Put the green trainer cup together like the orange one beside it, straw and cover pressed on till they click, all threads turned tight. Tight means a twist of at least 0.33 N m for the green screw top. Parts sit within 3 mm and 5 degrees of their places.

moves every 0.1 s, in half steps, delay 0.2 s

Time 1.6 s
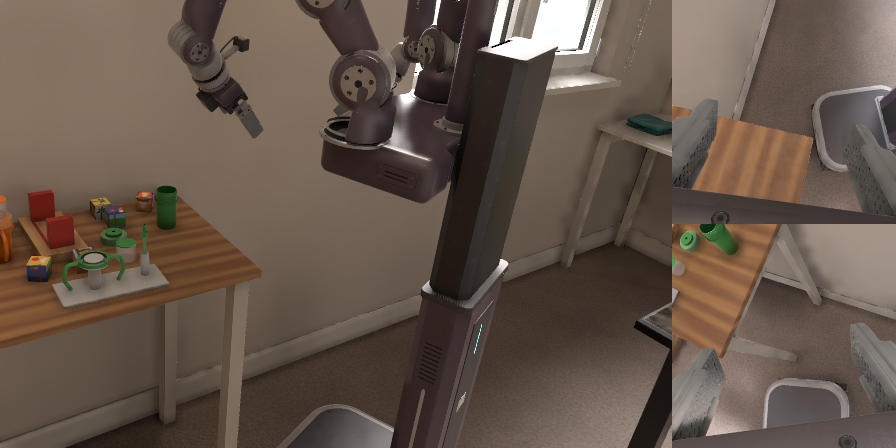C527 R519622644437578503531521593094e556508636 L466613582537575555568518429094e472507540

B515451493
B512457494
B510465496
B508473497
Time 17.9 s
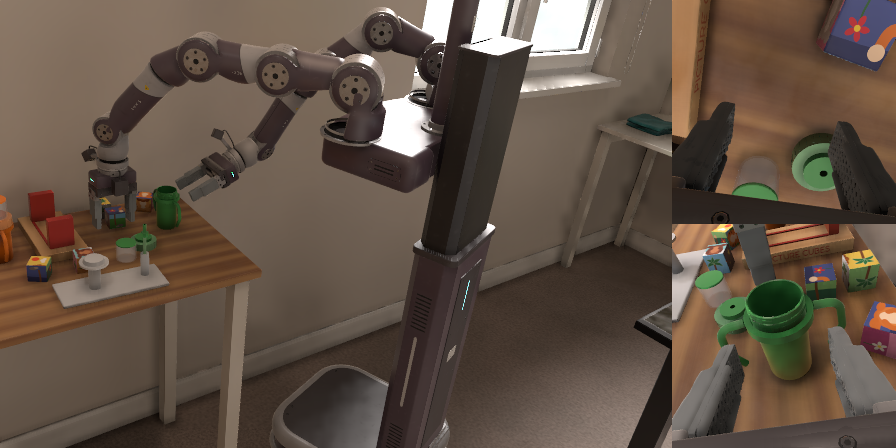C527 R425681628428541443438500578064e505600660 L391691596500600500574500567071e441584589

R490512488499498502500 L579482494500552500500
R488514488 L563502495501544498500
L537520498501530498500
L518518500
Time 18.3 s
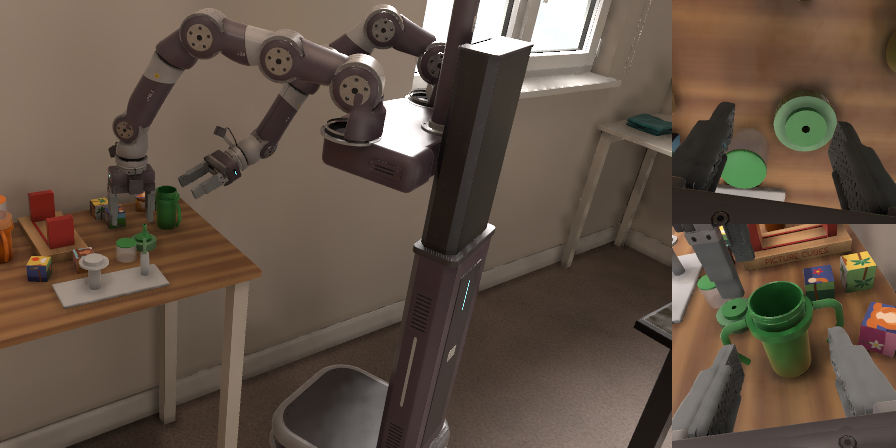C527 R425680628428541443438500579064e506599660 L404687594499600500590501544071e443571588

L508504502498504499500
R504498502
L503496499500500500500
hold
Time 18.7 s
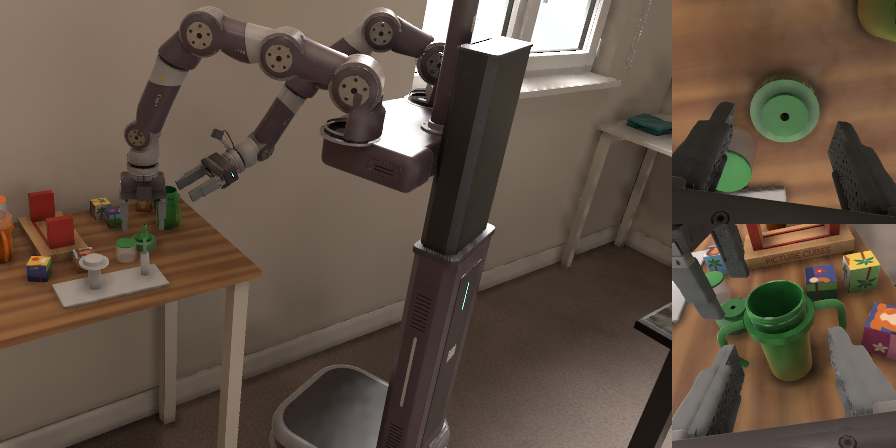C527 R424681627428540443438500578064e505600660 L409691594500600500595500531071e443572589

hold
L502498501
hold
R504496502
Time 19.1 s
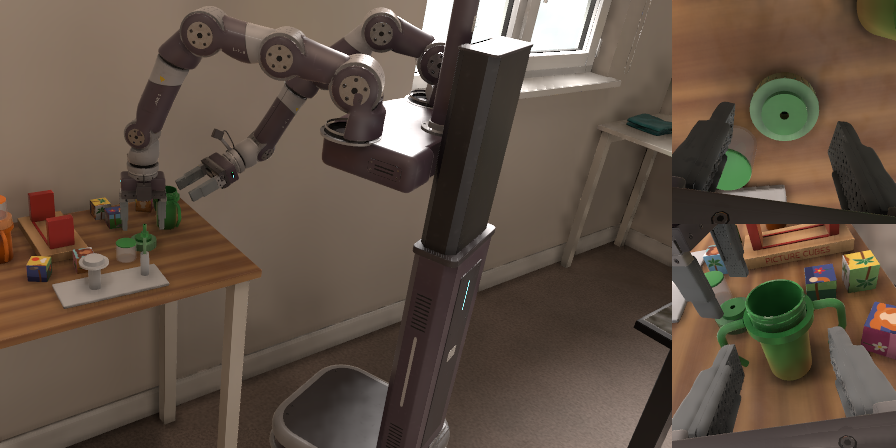C527 R424681627428540443438500578064e505600660 L409690594500600500595500531071e443572588

R504494502 L503496504
hold
hold
L503498499
hold
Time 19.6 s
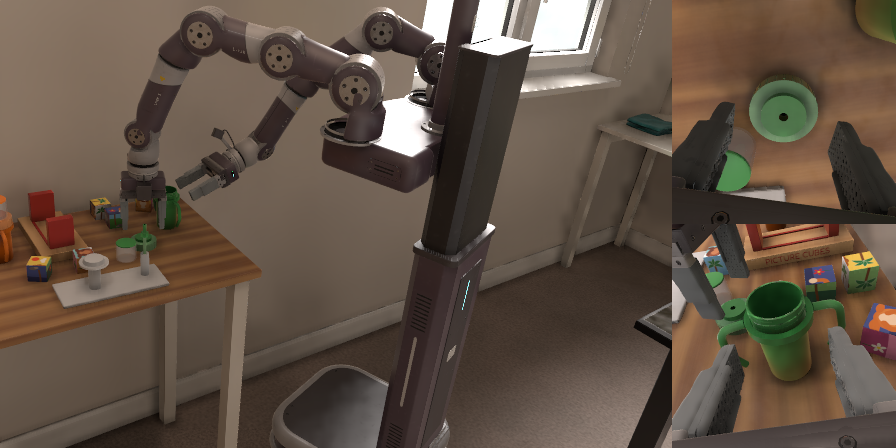C527 R425680628428540443438500578064e505600660 L409690594500600500595500531071e443571589

R500510496 L503510499
R495530491 L504532500
R487544485 L503548499
R480550481 L503550499
R476540477 L503536499
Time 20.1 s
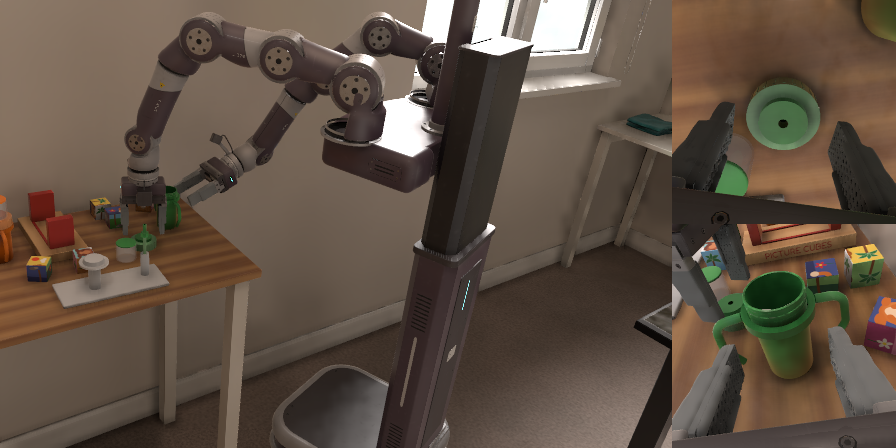C527 R423685626429541443438500578064e505604660 L409695594500600500595500531071e442575589

R473522473 L504514500
R469506472
R468500474
R477496482 L502498501
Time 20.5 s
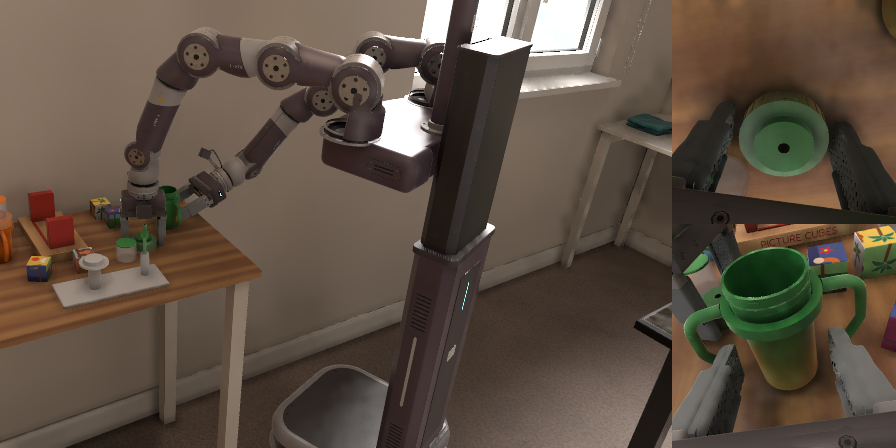C527 R417693621429541443438500578064e505616657 L409702594500600500595500531071e441582589

R491496491
hold
hold
R502496501500500500460 L502496501500500500482
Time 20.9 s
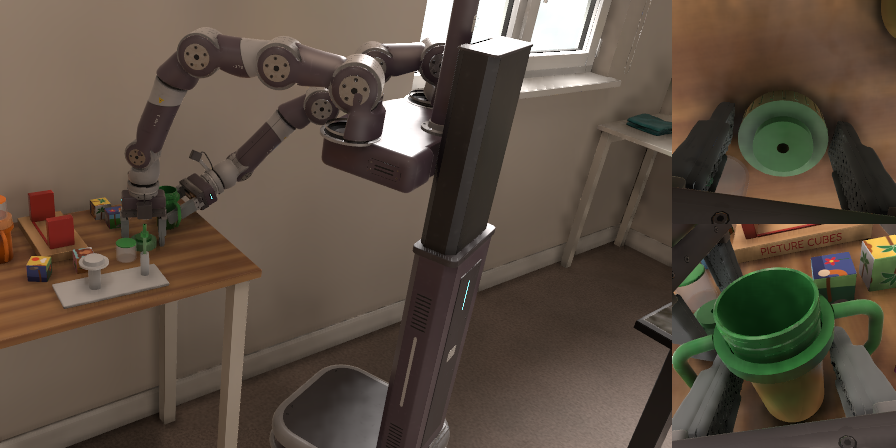C527 R413693617429541443438500578064e504621654 L409702594500600500595500531071e441582589

R502496501500500500460
R504496502500500500460
R504496502500500500490
R503496499500500500490
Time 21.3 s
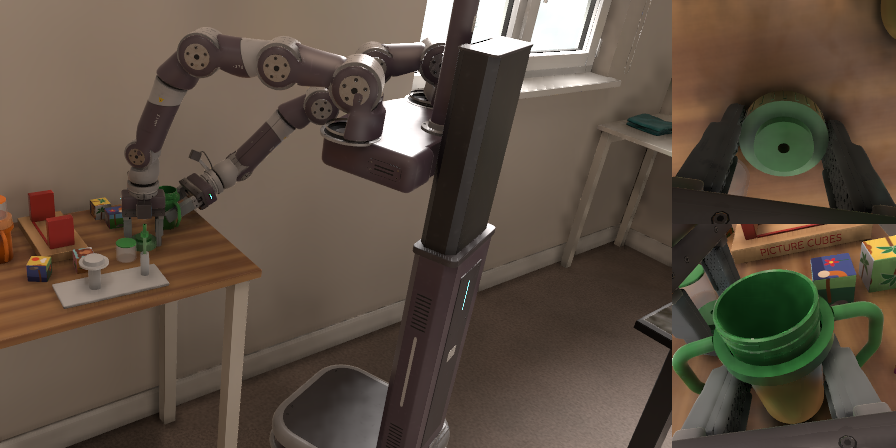C527 R413693617429541443438500578050e504621654 L409702594500600500595500531058e441582589

R503498499500500500490
hold
hold
hold
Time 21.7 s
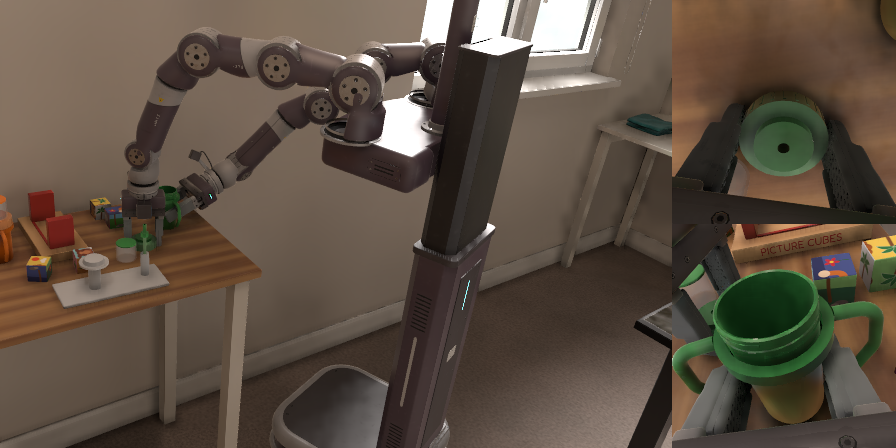C527 R413693617429541443438500578050e504621654 L409702594500600500595500531058e441582589

hold
L503474499
L502448501500496500500
L503426504500484500500
L505414507500472500500
L509410527500462500500
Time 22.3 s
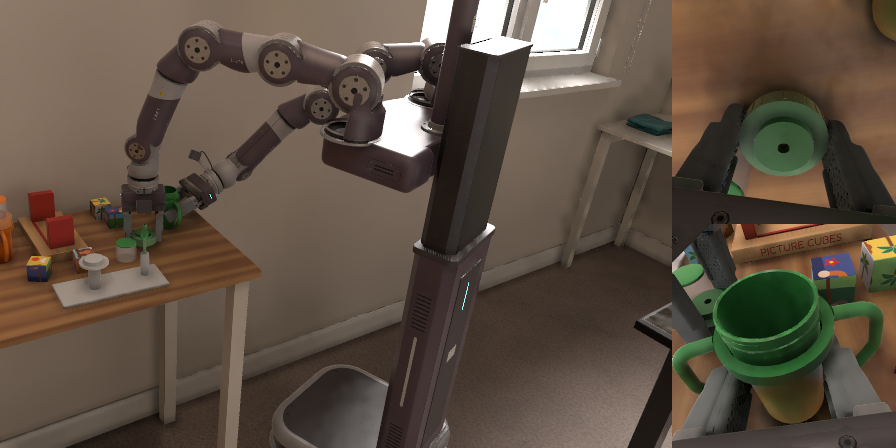C527 R413693617429541443438500578050e504621654 L409697594500600500595500532058e442577589

L514410549500454500500
L519414567501452498500
L522422578501454498500
L522432582500460500500
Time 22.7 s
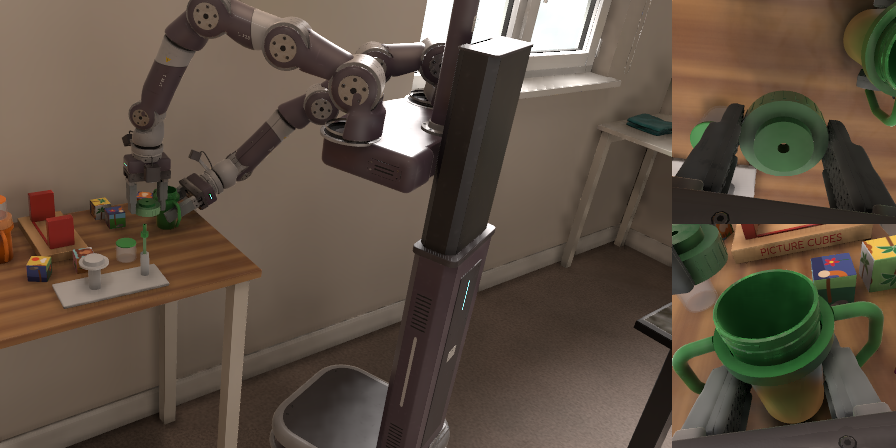C527 R413693617429541443438500578050e504621654 L410678599499600500583501556058e446560592

L522446578500468500500
L519472562501480498500
L513498542501490498500
L507506521
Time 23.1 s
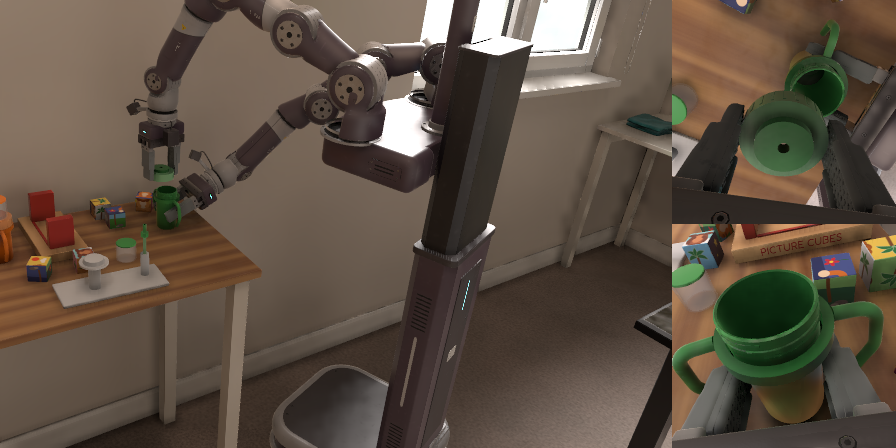C527 R413693617429541443438500578050e504621654 L415664615499600500563501578058e454549602

L504502506502498501500
hold
hold
L502516501
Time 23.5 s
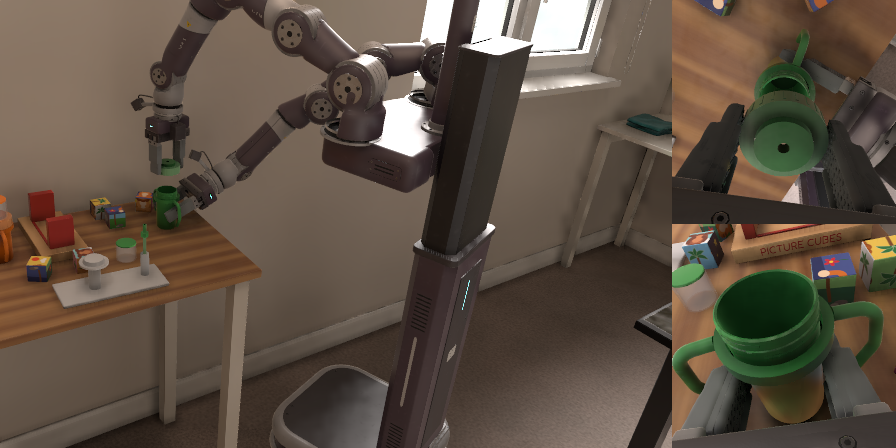C527 R413693617429541443438500578050e504621654 L416664621500600500559500581058e454550605

L502536501
L501542503
L501538503
L502532501
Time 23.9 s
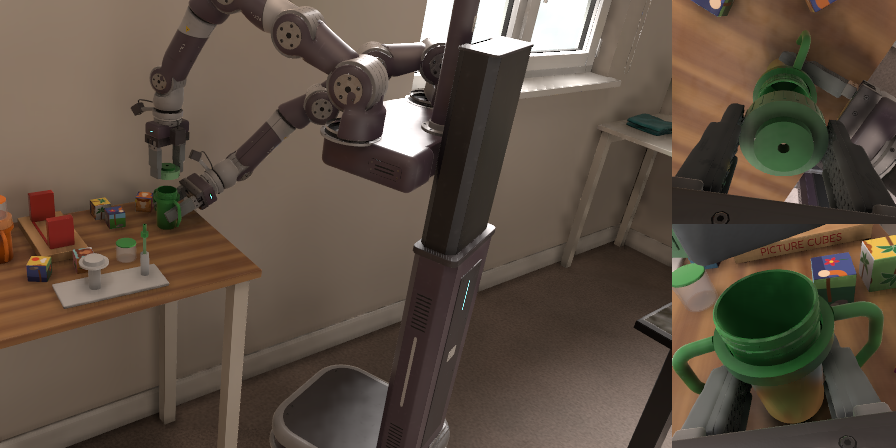C527 R413693617429541443438500578050e504621654 L416668621500600500559500581058e453553606

L503526499
L503522499
L502520501500508500500
L504512502500546500500
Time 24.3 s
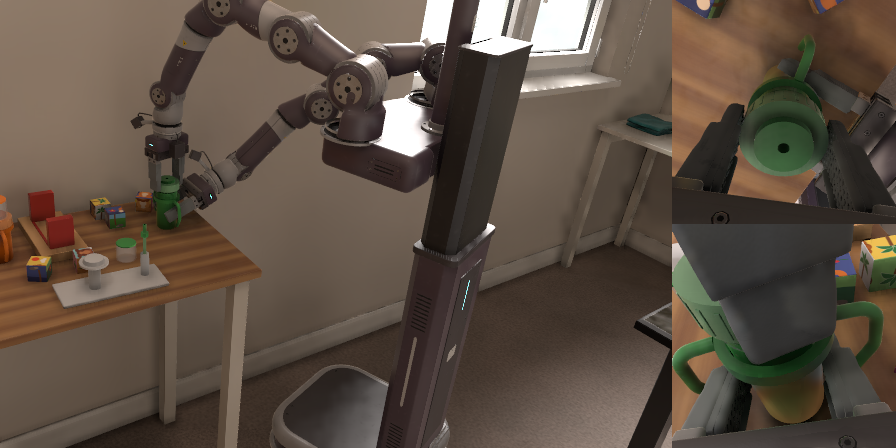C527 R413693617429541443438500578050e504621654 L416676621500600500559500581058e451559606

L502504501499586502500
L502502501499608502500
L502502501500612500500
L502502501500612500500
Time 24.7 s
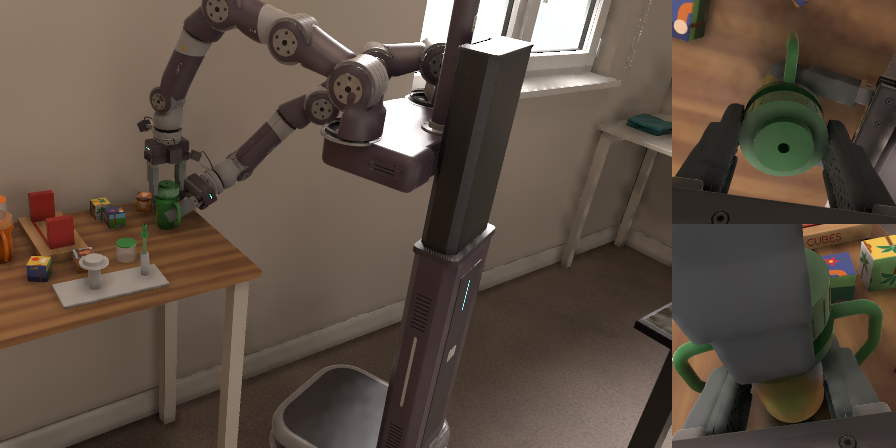C527 R413693617429541443438500578049e504621654 L416679621500600500582500558058e450562607

L500504500499612502500
L500504500499610502500
R503496499500500500490 L502504501500610500500
R503496499500500500490 L502504501500612500500
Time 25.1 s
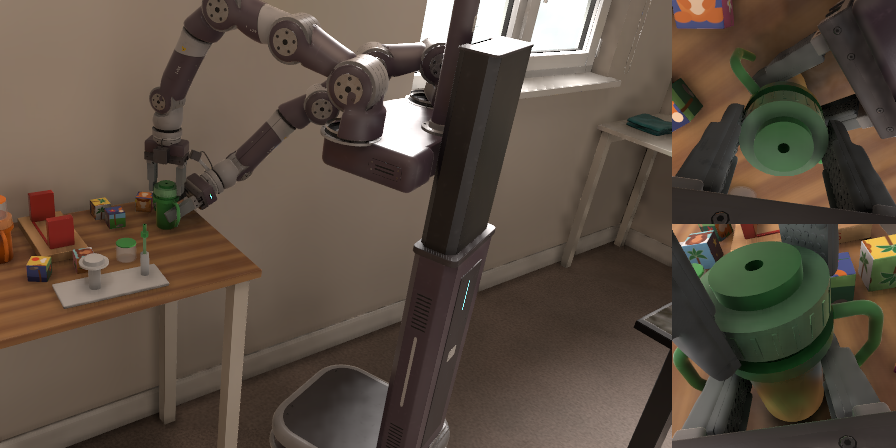C527 R413693618428541443438500578048e504621654 L416679621500600500598500478058e450562607

R503496499499500502490 L502504501499612502500
L502504501499612502500
L502504501500612500500
L501504503500612500500
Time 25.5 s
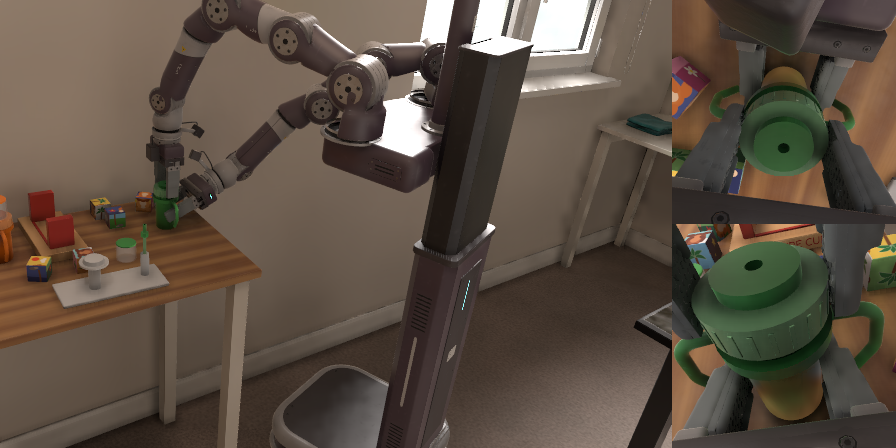C527 R413693618428541444438500579048e504621654 L416679621500600500551500414058e450562607

L501504503500612500500
L501504503499614502500
L501504503500612500500
L501504503500610500500
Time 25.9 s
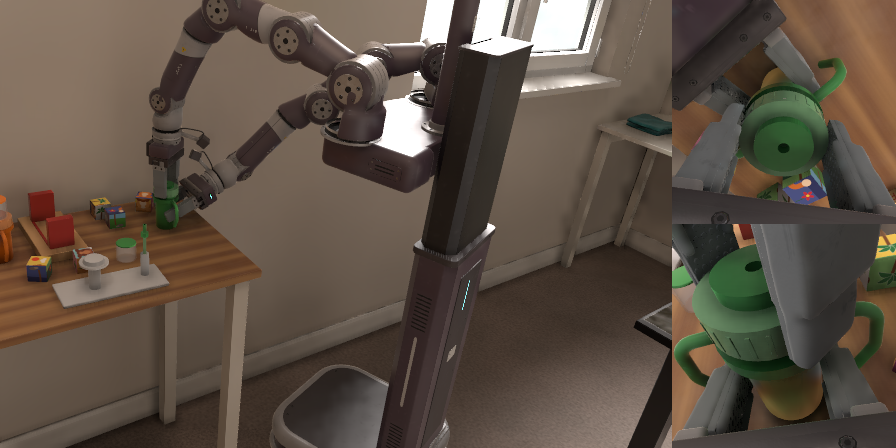C527 R413693618428541444439501579048e504621654 L416679621501600500470500405058e450562607

R504496497502498501500 L501504503502612501500
L503504504502612501500
L503504504500612500500
L503504504500612500500
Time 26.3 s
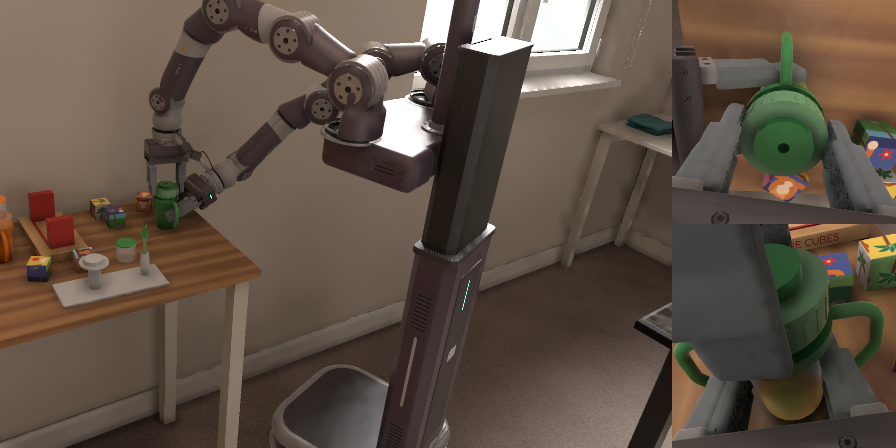C527 R413693618428541444438501579048e504621654 L416679621501600500410500457058e450562607

L503504504500612500500
L503504504502610501500
L503504504502612501500
L503504504500612500500
